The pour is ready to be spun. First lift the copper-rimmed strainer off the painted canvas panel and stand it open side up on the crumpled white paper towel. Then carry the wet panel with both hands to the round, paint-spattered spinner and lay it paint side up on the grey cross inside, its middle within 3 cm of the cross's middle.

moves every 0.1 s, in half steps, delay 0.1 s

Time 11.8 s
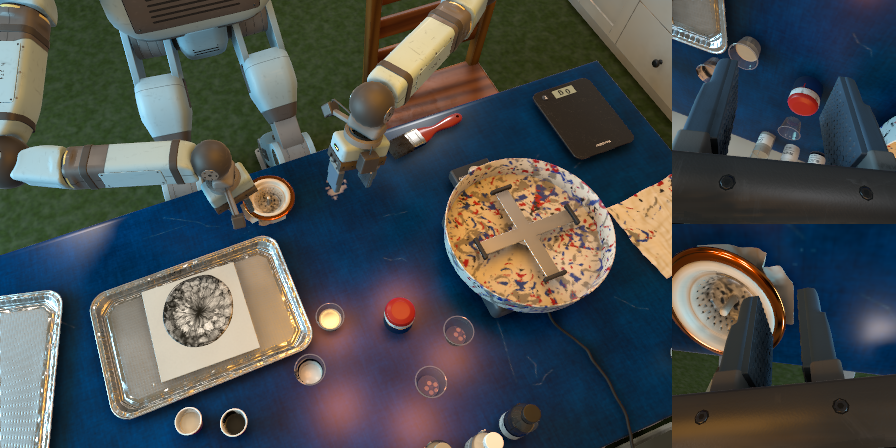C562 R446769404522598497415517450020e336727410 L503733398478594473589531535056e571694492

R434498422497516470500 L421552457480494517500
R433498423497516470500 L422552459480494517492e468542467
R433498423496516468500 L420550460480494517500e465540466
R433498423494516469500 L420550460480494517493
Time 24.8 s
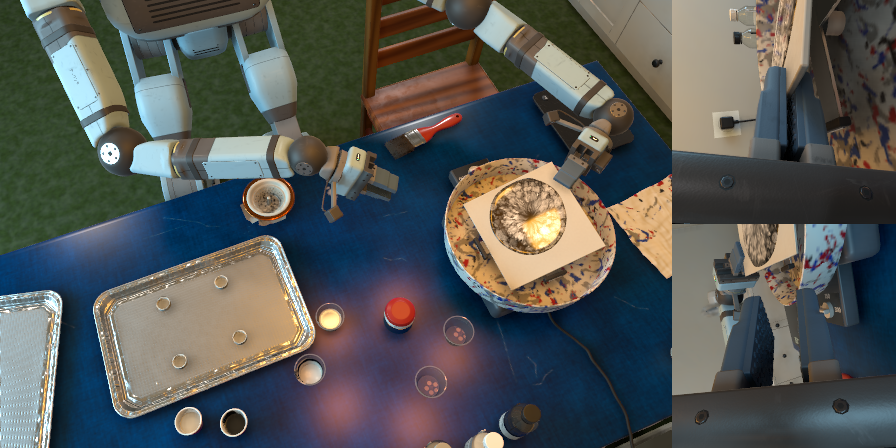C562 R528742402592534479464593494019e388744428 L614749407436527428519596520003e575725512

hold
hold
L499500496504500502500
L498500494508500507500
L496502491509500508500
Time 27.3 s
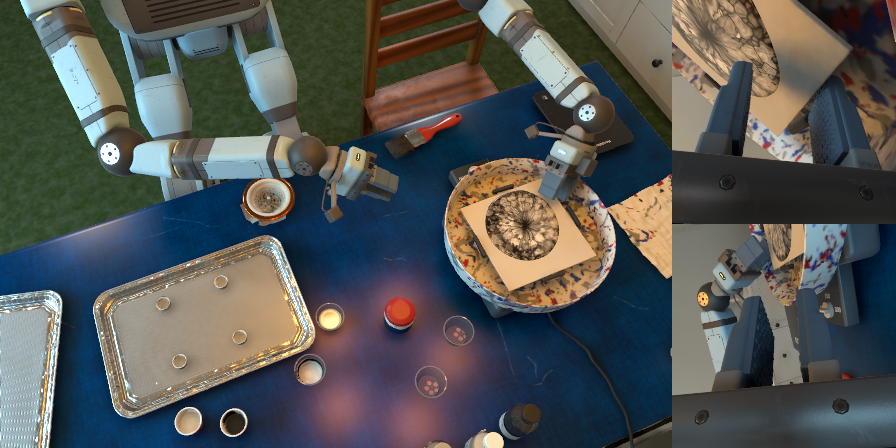C562 R528742402592534479464593494019e388744428 L613760407467573440576558530040e580720522

L513478508502500499500
L514468515
L508460524
L497452542e520472557
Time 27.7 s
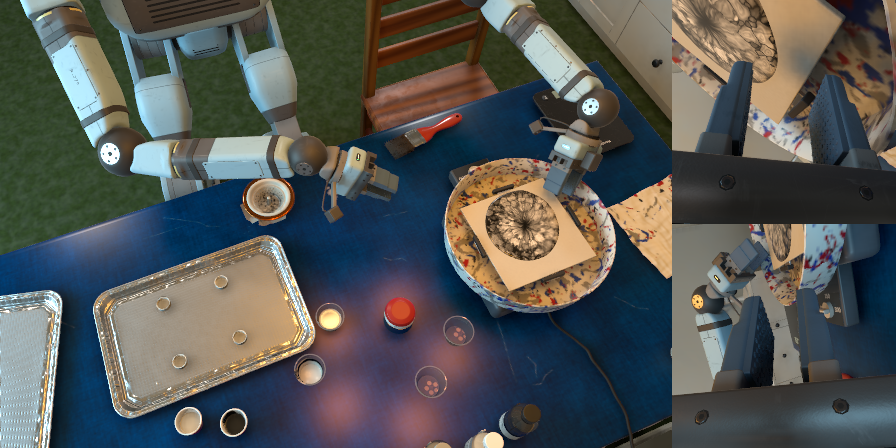C562 R528742402592534479464593494019e388744428 L616756409470574440577556530040e581718524

L486444558
L479442566
L478446561
L485458546
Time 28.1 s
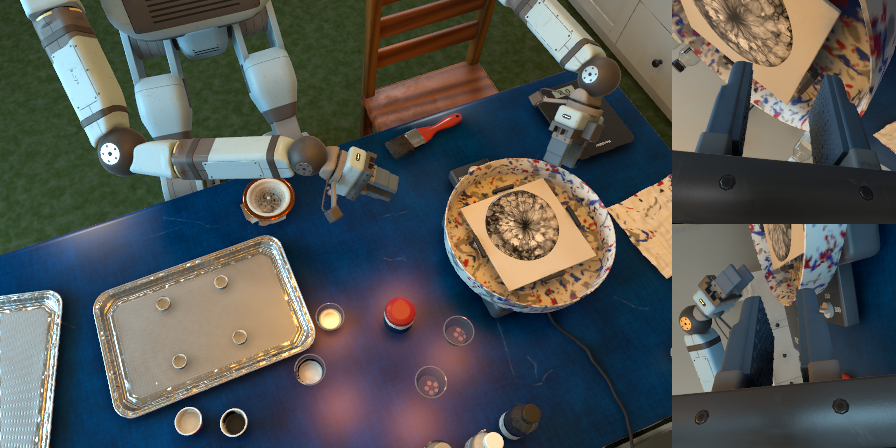C562 R528742402592534479464593494019e388744428 L613745420470574440577556531040e585712539

L490472530
L495488514
L499498506
hold
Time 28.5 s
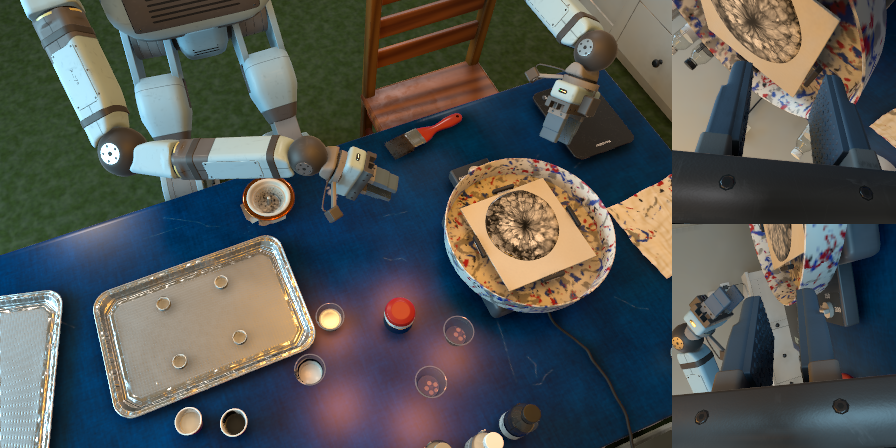C562 R528742402592534479464593494019e388744428 L611738427470574440577556531040e587708547

hold
hold
hold
hold
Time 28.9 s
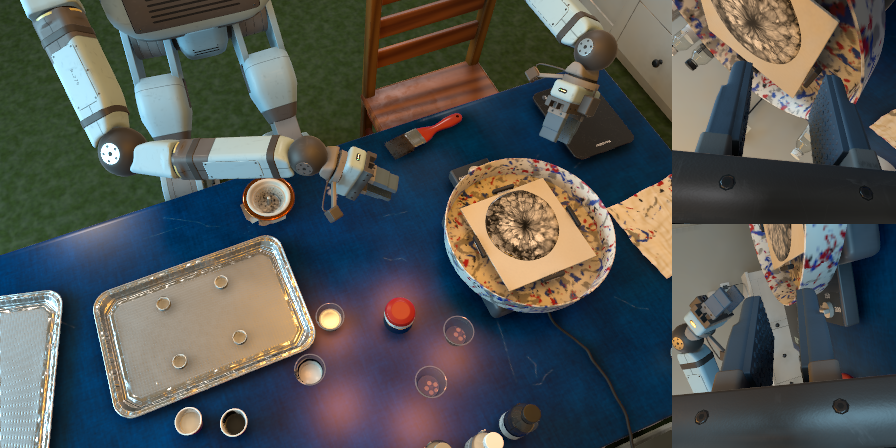C562 R528742402592534479464593494019e388744428 L611738428470574440577556530040e587708548

hold
hold
hold
hold
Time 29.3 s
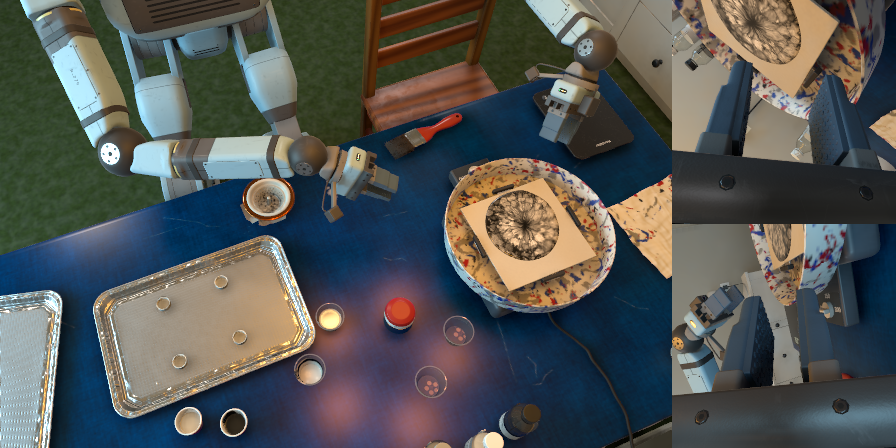C562 R528742402592534479464593494019e388744428 L611738428470574440577556530040e587708548

done
